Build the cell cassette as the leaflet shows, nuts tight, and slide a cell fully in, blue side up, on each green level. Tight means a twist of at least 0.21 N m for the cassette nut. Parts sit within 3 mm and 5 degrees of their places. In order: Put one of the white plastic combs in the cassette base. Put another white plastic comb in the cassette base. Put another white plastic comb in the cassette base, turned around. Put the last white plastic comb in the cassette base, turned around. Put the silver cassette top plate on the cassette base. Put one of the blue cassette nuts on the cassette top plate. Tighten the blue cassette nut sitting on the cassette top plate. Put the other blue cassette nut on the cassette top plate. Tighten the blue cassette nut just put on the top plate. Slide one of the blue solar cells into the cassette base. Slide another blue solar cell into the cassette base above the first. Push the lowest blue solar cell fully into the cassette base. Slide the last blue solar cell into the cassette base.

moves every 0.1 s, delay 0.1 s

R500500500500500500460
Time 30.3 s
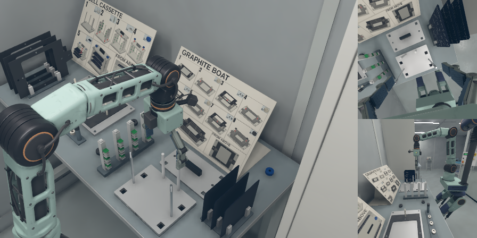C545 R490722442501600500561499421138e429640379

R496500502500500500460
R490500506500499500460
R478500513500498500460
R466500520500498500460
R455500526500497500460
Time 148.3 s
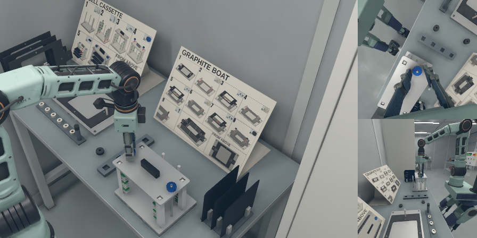C545 R464737455500600500491500600039e401639401

R500500500500463499462e500500499
R500500500500483500500
R501500500501496500500
hold
hold
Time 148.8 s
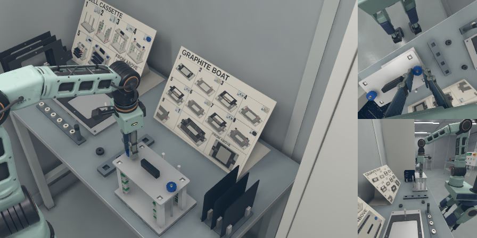C545 R464737455500600500450500587027e401639400

hold
hold
hold
R500500500500524500500
R500500500500548501500
R500500500500556501500
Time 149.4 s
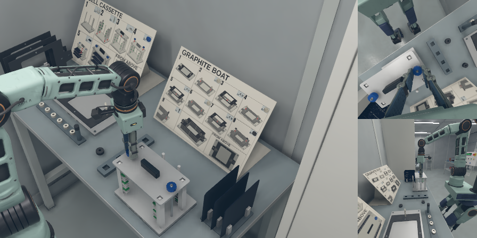C545 R464737455501600500463500593027e402639399

R500500500499556501500
R500500500500557502500
R500500500500556502500
R500500500500556501500
R500500500499558501500
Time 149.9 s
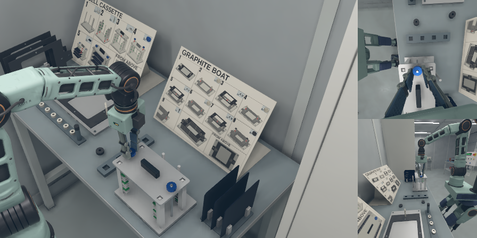C545 R464737455500600501562499578027e402639399

R500500501499557502500
R500500501499557502500
R500500501500557501500e500500499
R501500500500557501500
R501500500500557501500
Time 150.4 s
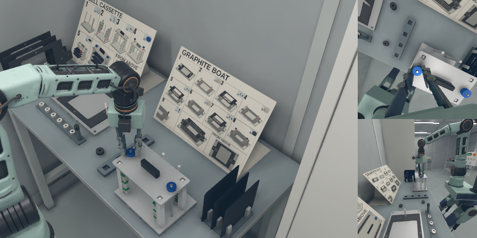C545 R464738455500600500598500483027e400639401

R501500501500556501500
R501500500500556501500e501501498
R501500500500557501500
R501500500500558501500
R501500500500557501500
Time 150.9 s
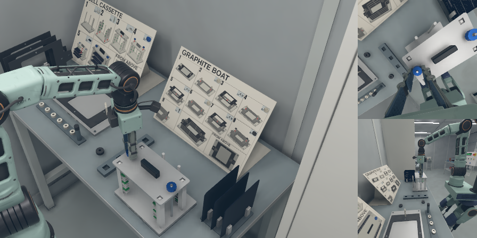C545 R463738455500600500532500405027e401639400

R501500500500557501500
R501500500500557501500
R501500500500556501500
R501500500500556501500
R501500500500557501500
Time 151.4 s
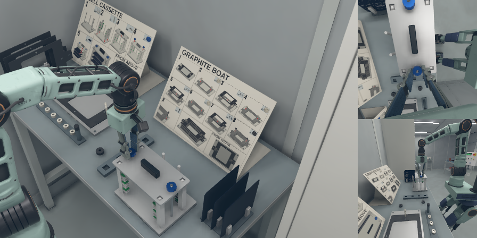C545 R464738455500600500432501426027e401639399

R501500500500558501500
R501500500500557501500
R501500500500556502500
R501500500500553502500
R501500500499545501500
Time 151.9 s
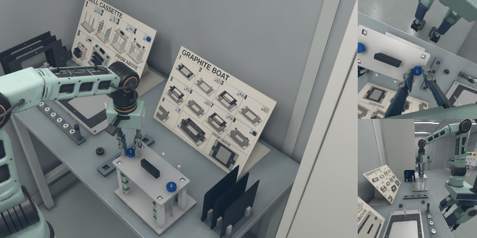C545 R464738455501600501403500523027e401639399

R501500500500527501500
R501500500500510500500
hold
hold
R501500500500500500512
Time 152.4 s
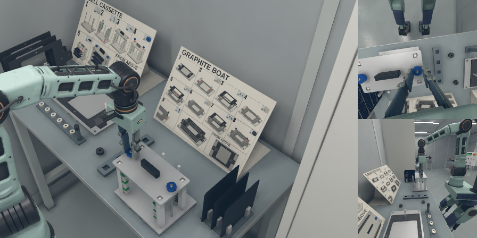C545 R464738456500600500421500562027e400639401

hold
hold
R499500500
R499500500500496500500
R500500500500477500500
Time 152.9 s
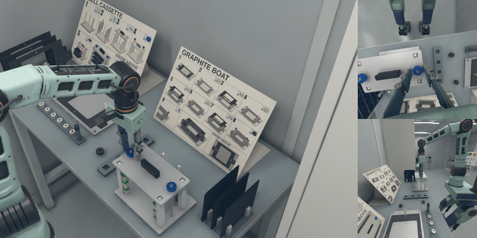C545 R464738455500600500422500562039e400639401

R500500500500457499500
R500500500501449499500e505500493
R501500499501447500500
R500500500500447499500
R499500501500446499500e503500495
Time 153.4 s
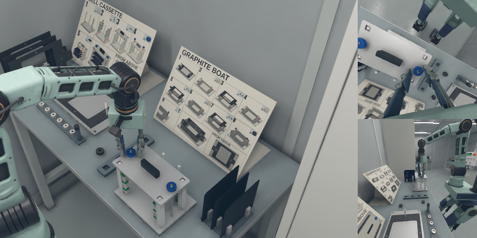C545 R464738455500600500400500494039e400639401

R500500499501446499500e501500498
R500500501501446499500
R500500500501444499500
R499500500500445499500
R500500500500447499500
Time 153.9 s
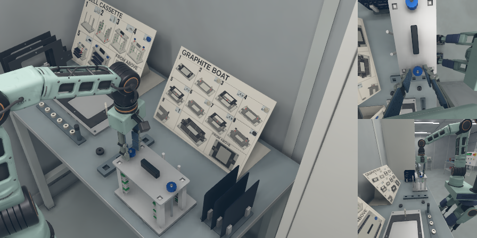C545 R464738456500600501452501412039e401639400

R500500500500446499500
R500500500500447499500
R500500499500446499500e498501503
R500500500501446499500
R500500500501447499500
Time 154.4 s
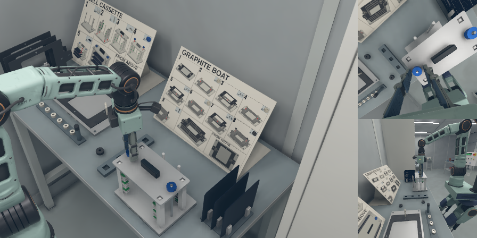C545 R464738455500600500549500413039e401639400

R500500500500447499500e496500507
R500500500500448499495
R500500501500451499500e496500506
R501500499500458499461
R500500500500474499500
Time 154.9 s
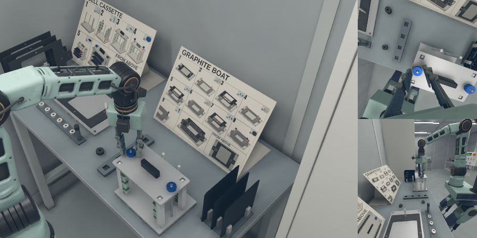C545 R464738455500600501600500491034e401639400

R500500500500491500500
hold
hold
hold
hold
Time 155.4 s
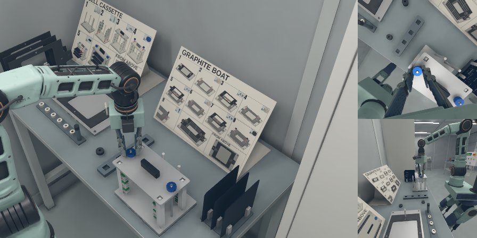C545 R464738455500600501599500514027e400639401

hold
R501500499
hold
hold
R501500499500522500500e502500498
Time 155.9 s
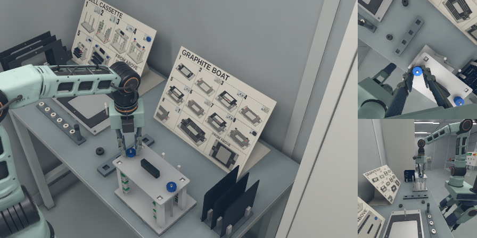C545 R464738455500600501599500514027e400639402

R501500499499545501500e502500498
R501500499499554501500
R501501499500555501500
R501501499500555501500
R501501499500554502500
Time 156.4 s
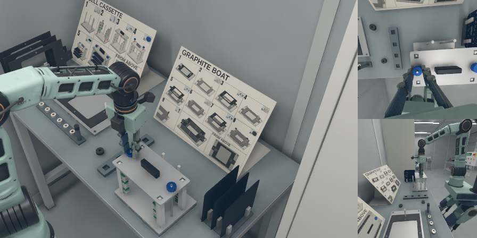C545 R464738455501600501577500436027e401639400

R501501499500554502500
R501501499500554501500
R501501499500555501500
R501501500500554501500
R501501500499550501500
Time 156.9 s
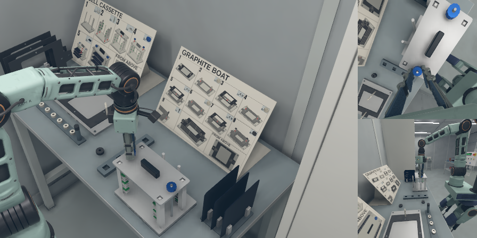C545 R464738455500600501488501401027e402639399

R501501500500544501500
R501501500500528500500
R501501500500511500500
hold
R500501500500503500500
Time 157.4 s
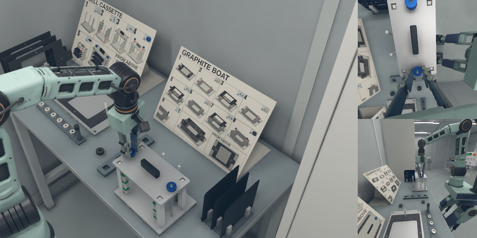C545 R464738455500600500443500418027e401639400

hold
hold
R500501500500502500523
hold
hold
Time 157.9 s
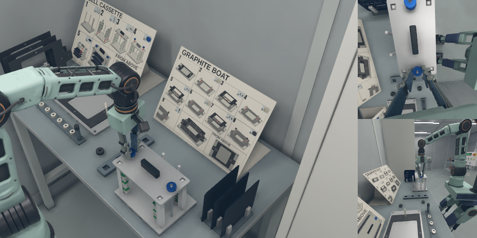C545 R464738455500600500442500419029e401639400

hold
hold
hold
R500498500
R501493500e506500491
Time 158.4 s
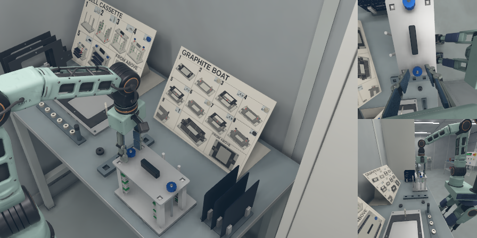C545 R464738455500600500441500419050e401640400

R501487500e510500484
R499481500e512501478
R499477499
R500480499
R500488499
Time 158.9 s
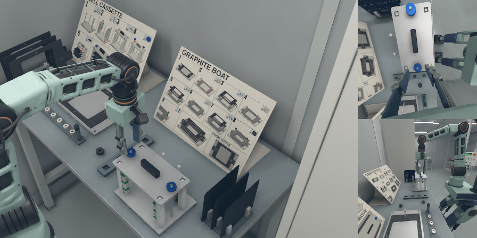C545 R464729455501600501441501419050e406640391

R500495500
hold
hold
hold
hold
B498499501
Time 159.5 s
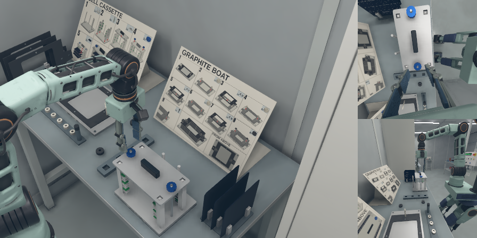C545 R464727455501600500441501419050e407640390

B492495504
B484490509
B475485514
B467481518
B459477522
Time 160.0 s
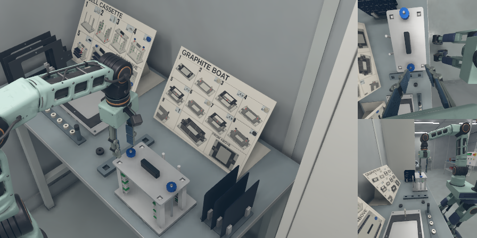C545 R459727449500600500443500418050e404640384

B453473525
B448470528
B445467530
B443466531
B442465532
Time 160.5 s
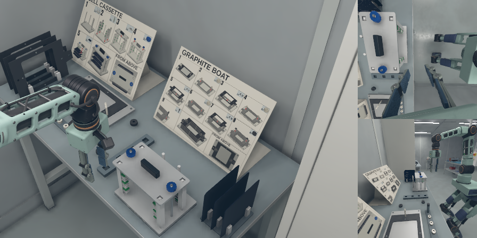C545 R441727426501600500452501412050e394640357

B441465532
B443466531
B447468530
B451471528
B455474525
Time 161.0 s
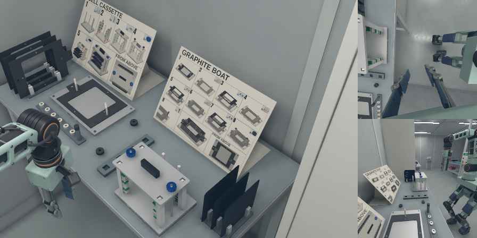C545 R424727398501600501463501407050e386640324

R500500500 B461477521
B468481517
B475486513
B484492509
B493496504
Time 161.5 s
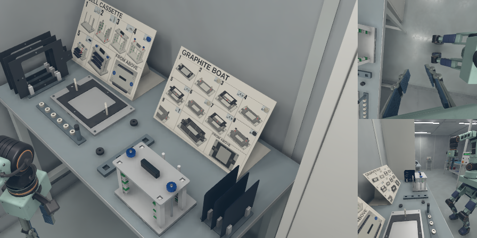C545 R416727381500600501469501405050e383640302

hold
hold
hold
hold
hold
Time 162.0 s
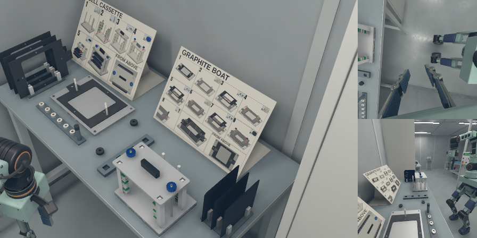C545 R416727381500600501469501405050e383640300

hold
R501500501
R502500502501499500500
R504500503502497500500
R507501504502496500500e504501501
R509501505502495500500
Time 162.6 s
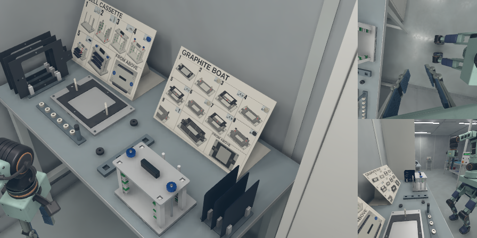C545 R417727381500600502472502404050e383640300

R510501507503494500500
R513501507504493500500
R515501508504493500500e505501505
R517502509504492499500e503500507
R519502510504491498500e503500507
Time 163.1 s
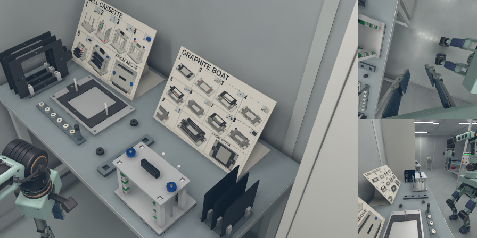C545 R424727385499600508484508402050e386641302

R522502509505490497500e503501507
R523501509505490497500e502501507
R524500509505490496500e502501507
R526501509504489495500e501501508
R528500507504489494500e500500508
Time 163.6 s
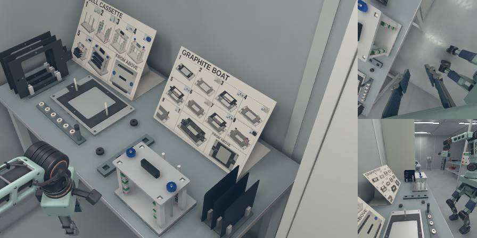C545 R436728390502599516504516401050e388641306

R527499507504489493500e499500508
R528498506504490492500e499500508
R529498505503490491500e499501508
R529497503502490491500e499501508
R527496503502490491500e498500508
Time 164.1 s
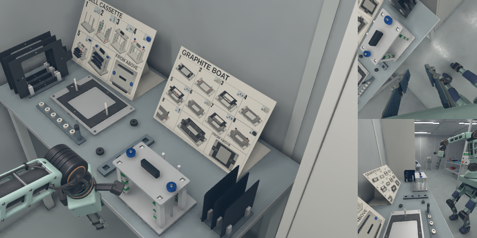C545 R452727393511597524527520406050e389642310

R526494502502490491500e497500507
R524493501501491491500e497500506
R523493501500492491500e497500506
R521493500500493491500e497500505
R519493500500494492500e497500504
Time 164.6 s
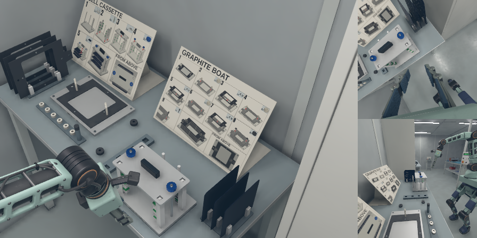C545 R465723394521594528546516412050e389642314

R516493499500495493500e498500504
R514494500500495494500e498500504
R511495499499496495500e498500503
R507496499499498497500e499500502
R505497500500499498500
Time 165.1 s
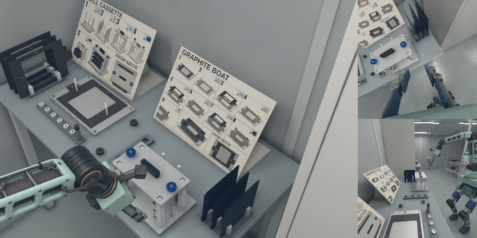C545 R473720394529591530555510417050e388642316

hold
hold
hold
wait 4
R506502504501499498470
R514505508501498496500
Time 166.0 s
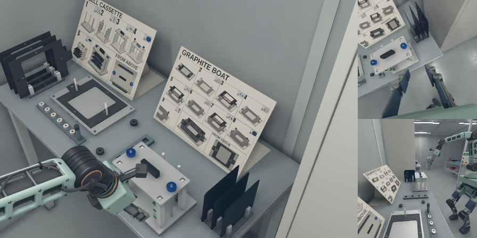C545 R474719394530591530555509417050e388642317

R528510515502497494500
R540513522504495491500
R549517526505494489500
R553517528506494487500
R551517528506494487500
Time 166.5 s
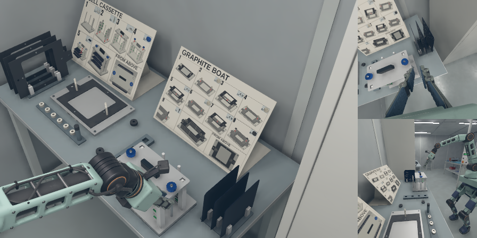C545 R493726405540583538563505423020e398646323

R546515525506494488500
R538512521505495490500
R530509516504497492500
R519506511503498494500
R511504506
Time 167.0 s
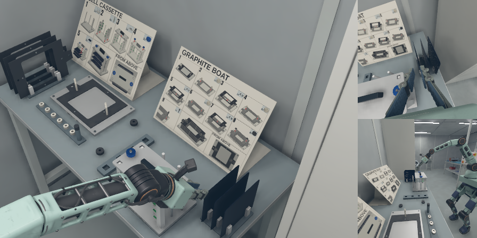C545 R514733416549572548570500429020e413656330

R505500503501499498500
R502500502
hold
R500500500
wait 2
R502503502
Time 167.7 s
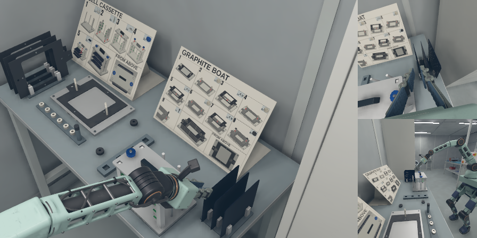C545 R516733417550571550571499430020e416658331

R505508505
R509513509
R511516512
R511516512501500499500
R510515510
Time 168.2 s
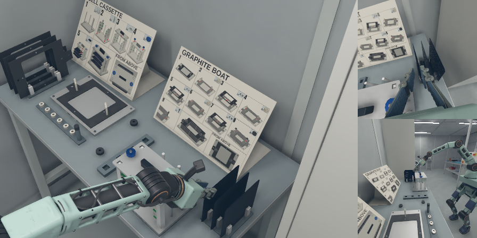C545 R520739422550571550571499430020e420662334

R507510507
R504505504
R501502502
hold
R500501500
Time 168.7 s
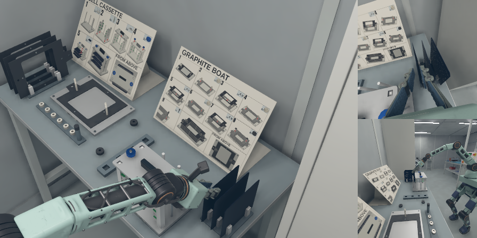C545 R522743424551570550571499429020e423666337

hold
R500500500500500500480
hold
hold
hold
hold
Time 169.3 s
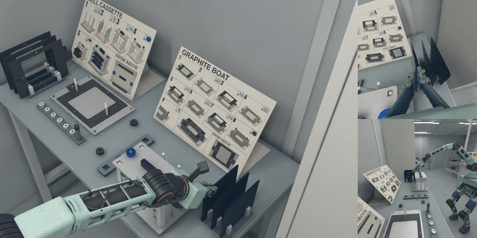C545 R523743424551570550571499429000e423666337

hold
hold
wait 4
Re505502495
Re508502491
Re509502490
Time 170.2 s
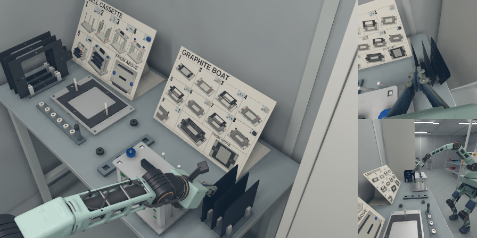C545 R522743425551570550571499429000e424667336

R500501500e509503490
R500499500e508503491
R500493500e504500493
R499484499
R498475498
